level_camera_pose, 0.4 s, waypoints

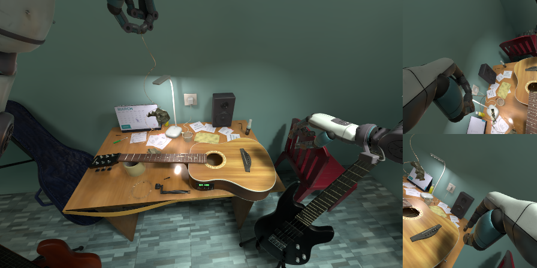R 358 370 406, -23 90 37, -33 -43 84, 7, tips 22 39 153, 24 77 154, 8 54 93. L -174 49 507, -6 98 20, -69 11 -71, 0, tips 24 -49 134, 28 -66 135, 9 -55 81. Base. Head -6 40. Camera 636, 0 64 76, 100 0 0
R589593352477590537467457584007t500500500i500500500m500500500 L456512377494598520431511429000t500500500i500500500m500500500 B500500500 E500500

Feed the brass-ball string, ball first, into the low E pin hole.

L473513365503599512418509444000t501496498i501504498
